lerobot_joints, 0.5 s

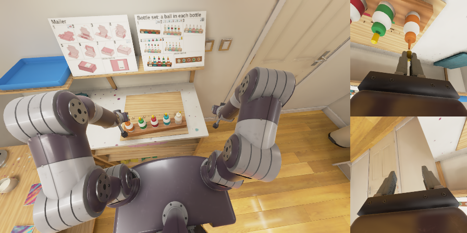R joints 23 1 47 117 1 -30 -1, 428 -350 195, 64 -29 -71, 41 91 0, 68. L joints 10 -11 53 114 0 -11 0, 429 252 204, 57 10 -82, -17 99 0, 13. Torso joints 796. Base. Camera 11 -9 809, 54 -7 -84, -13 -99 0
{"right_j1.pos": 23.3, "right_j2.pos": 0.6, "right_j3.pos": 47.5, "right_j4.pos": 117.4, "right_j5.pos": 1.3, "right_j6.pos": -30.1, "right_j7.pos": -0.8, "right_grip.pos": 72, "left_j1.pos": 9.8, "left_j2.pos": -11.0, "left_j3.pos": 53.3, "left_j4.pos": 113.5, "left_j5.pos": 0.1, "left_j6.pos": -11.3, "left_j7.pos": -0.3, "left_grip.pos": 13, "t1.pos": 796.4, "forward.pos": 0.0, "left.pos": 0.0, "turn_left.pos": 0.0}

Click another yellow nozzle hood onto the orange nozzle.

{"right_j1.pos": 23.3, "right_j2.pos": -2.5, "right_j3.pos": 50.9, "right_j4.pos": 115.3, "right_j5.pos": 1.4, "right_j6.pos": -28.2, "right_j7.pos": -0.9, "right_grip.pos": 72, "left_j1.pos": 9.5, "left_j2.pos": -5.1, "left_j3.pos": 51.3, "left_j4.pos": 115.9, "left_j5.pos": 0.8, "left_j6.pos": -17.5, "left_j7.pos": -0.6, "left_grip.pos": 7, "t1.pos": 793.6, "forward.pos": -0.1, "left.pos": -0.1, "turn_left.pos": 0.0}
